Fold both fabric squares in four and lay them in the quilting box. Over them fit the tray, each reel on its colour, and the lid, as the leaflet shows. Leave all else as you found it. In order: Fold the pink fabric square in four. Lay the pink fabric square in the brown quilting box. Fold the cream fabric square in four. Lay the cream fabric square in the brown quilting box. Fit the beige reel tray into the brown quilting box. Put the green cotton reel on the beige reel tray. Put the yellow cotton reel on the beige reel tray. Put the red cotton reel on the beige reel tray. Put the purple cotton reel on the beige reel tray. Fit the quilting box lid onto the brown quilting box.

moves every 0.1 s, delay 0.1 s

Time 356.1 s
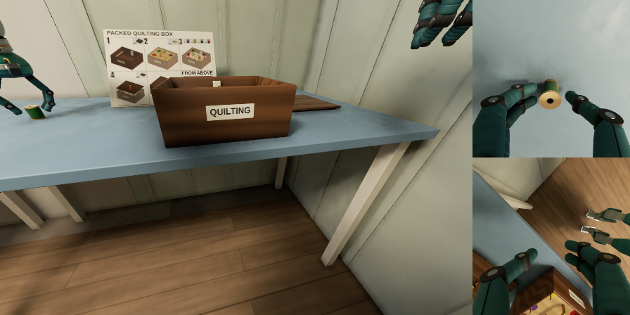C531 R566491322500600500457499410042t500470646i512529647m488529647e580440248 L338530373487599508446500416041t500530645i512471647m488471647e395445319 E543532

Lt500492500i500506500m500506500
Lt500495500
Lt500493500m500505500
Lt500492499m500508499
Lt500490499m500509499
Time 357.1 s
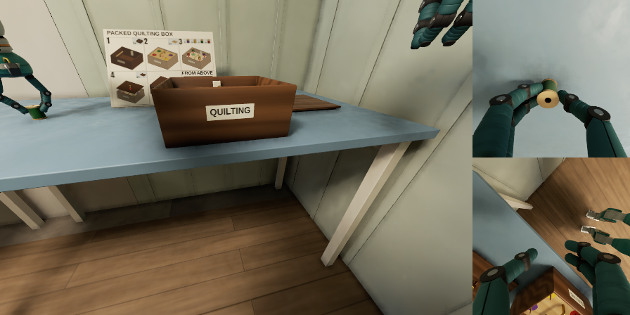C531 R566491322500600500457499410042t500470646i512529647m488529647e580440248 L338530373487599508446500416022t500517646i512479648m488477648e395445319 E543532

L500478500
L500457500t500501499i500502498m500506498
L500445500i500501498m500507497
L500446499i500500498m500509497
L502449500t500498498i500501498m500510497
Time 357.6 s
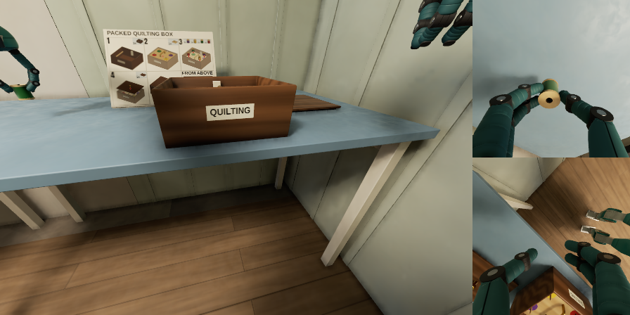C531 R566491322500600500457499410042t500470646i512529647m488529647e580440248 L338512373487599508446500416024t500520646i512480646m488478647e393438314 E543532

L508455500500501499500t500494498m500511497
L523469498500509499500t500491498i500501501e505471484
L540484497500517499500e507464478
L552494498500522500500e507466476
L557498499500524500500t500495499m500501499
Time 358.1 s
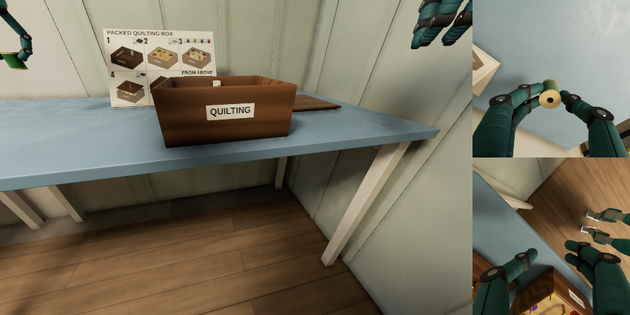C531 R566491322500600499457499410042t500470646i512529647m488529647e580440248 L351494373489599510433500426023t500520646i512480647m488480647e395423306 E543532

L558500498500524499500t500493499m500502499
L558500497500523499500t500490498m500503499
L558500498499523499500t500489497m500506498
L558500498499523499500t500489496i500503498m500510497
L557500498500523499500i500505498m500511497e501493492
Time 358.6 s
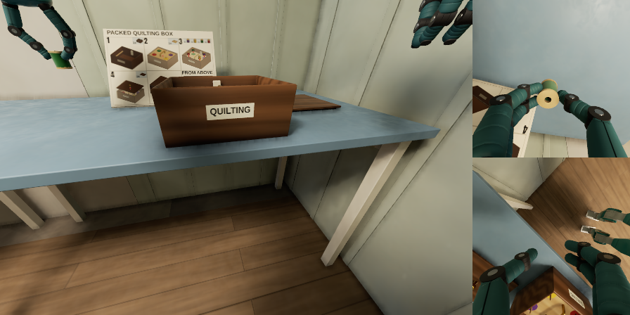C531 R566490322500600500457499410042t500470646i512529647m488529647e581440248 L379494372493599514409499458022t500517646i512479647m488476647e399411296 E543532

L557500498500524499500
L558500498500524499500
L558501498499523499500
L558500498500523499500
L558500498500523499500
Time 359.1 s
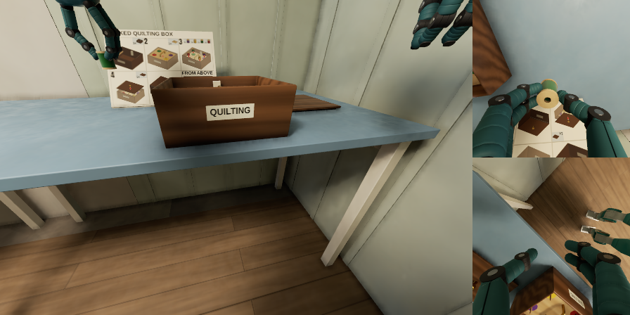C531 R566491322500600499457499410042t500470646i512529647m488529647e580440248 L414494371500599515400499505022t500517646i512478647m488476647e401408294 E543532

L558500498500523499500
L558501499499524499500e500511517
L558501499499524499500e500515521
L558500499500523499500e502517524
L555502498500523499500
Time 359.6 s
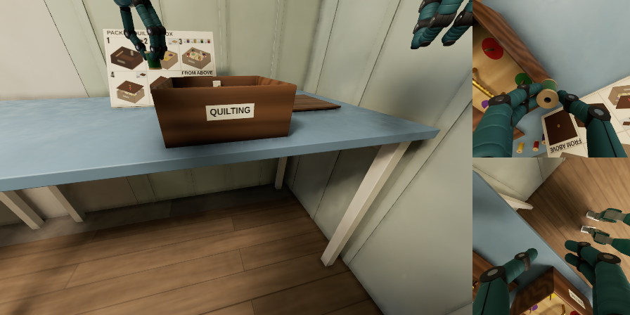C531 R566491322500600500457499410042t500470646i512529647m488529647e580440248 L442494370506599513410500544022t500517646i512478647m488476647e402412302 E543532

L549505498500522499500
L535513499500515500500
L520519500500507500500
L509521500
L503519500
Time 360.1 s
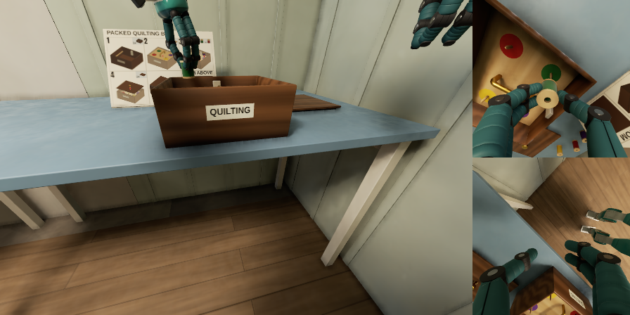C531 R566491322500600500457499410042t500470646i512529647m488529647e580440248 L464499369510599511428500569022t500517646i512478647m488476647e404424315 E543532

L500514499
L500509499
L500504500
hold
hold
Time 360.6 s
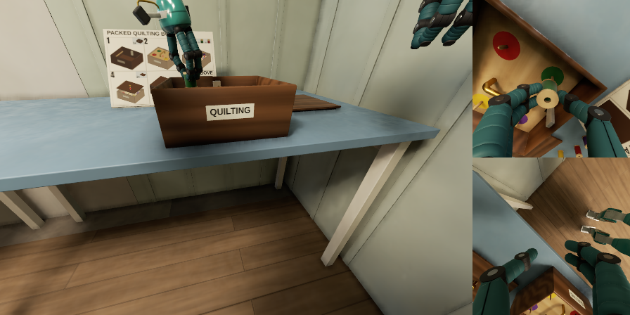C531 R566491322500600500457499410042t500470646i512529647m488529647e580440248 L465506369510599511428500569022t500517646i512478647m488476647e404427317 E543532

hold
L497502501
L495504502499500501500
L496507501
L498510500
L499511500
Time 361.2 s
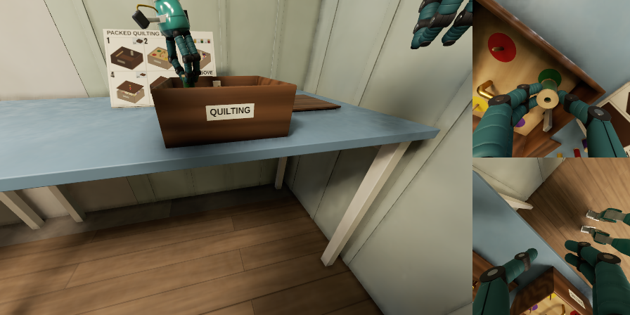C531 R566491322500600500457499410042t500470646i512529647m488529647e581440248 L463508369509599510428500569022t500517646i512478647m488476647e404427317 E543532

L499512500
L500511500
L500510500
L500507500
L500504500
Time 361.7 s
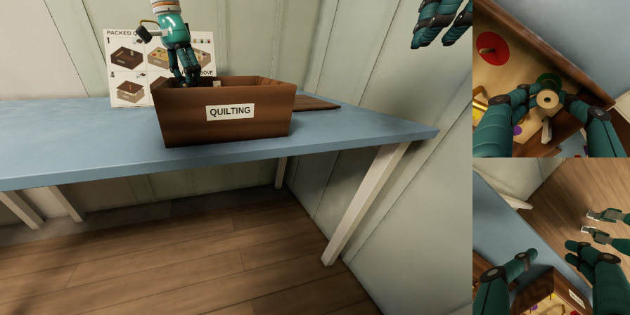C531 R566491322500600500457499410042t500470646i512529647m488529647e581440248 L463514370509599510428500569022t500517646i512478647m488476647e403430319 E543532

hold
hold
R515500482500505500500t500499500i500501500m500501500 Lt500501500i500501500m500502500
R531500464500510500500 L500500500t500500501i500500501m500501500
R539500456500513500500 L500499499t500502500i500499500m500499500
R537500456500513500500 L500496500t500502500i500497500m500497500
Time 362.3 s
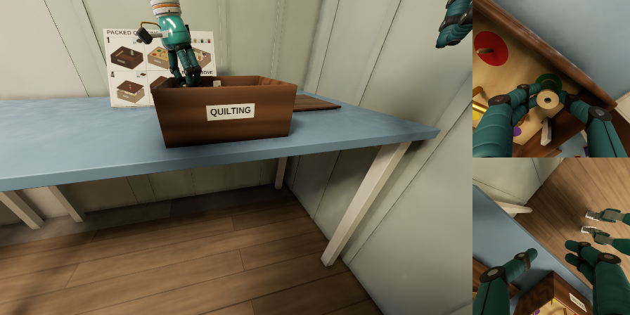C531 R572491314500600500450500413043t500469646i512529647m488530647e589439241 L463514370510599510428500569024t500518646i512478647m488476648e403431319 E543532

R536500456499512500500 L500481500t500503499i500496499m500496499
R536500457499512500500 L501466500500501500500t500511499i500492499m500492499
R537500456500512500500 L507463495500505500500t500512500i500492500
R537500457500512500500 L513471489500511499500t500509500i500496500m500497500
R537500457499513500500 L520482483500517499500m500501500
